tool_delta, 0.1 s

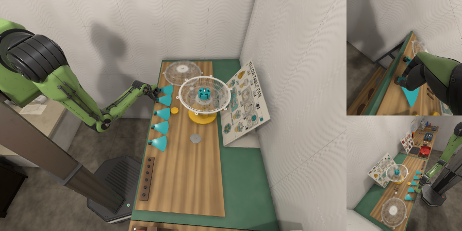R -169 842 794, 30 95 -5, 13 1 99, 0, tips 15 36 124, 16 59 125, 6 44 68, -10 41 60. Base. Camera 887, -5 79 61, 100 7 0

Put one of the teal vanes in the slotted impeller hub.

R496499487500500500501t503525489i506473487m500500498r500501498 B500500500
